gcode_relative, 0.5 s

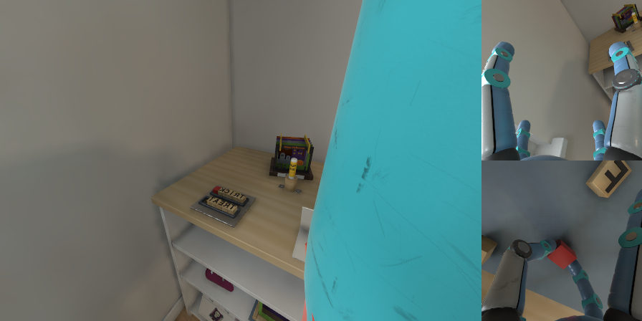R 5 -648 28, -1 -7 -100, -100 4 0, 22, tips 0 -18 124, 93 0 111, 0 18 124, -95 0 110. L 409 291 410, 36 -93 -7, -92 -37 11, 126, tips 0 73 123, 73 0 123, 0 -73 123, -73 0 123. Base. Head -59 25. Camera 123 -79 376, 47 -78 -42, -86 -51 0

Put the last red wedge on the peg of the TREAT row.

T1 G91 G1 X12.0 Y7.0 Z37.4 A-3.1 B-8.5 C-6.6 S7.4
T1 M100 (index) -2.8 0.0 2.0
T1 M100 (middle) 0.0 1.2 0.2
T1 M100 (ring) 5.6 0.0 4.5
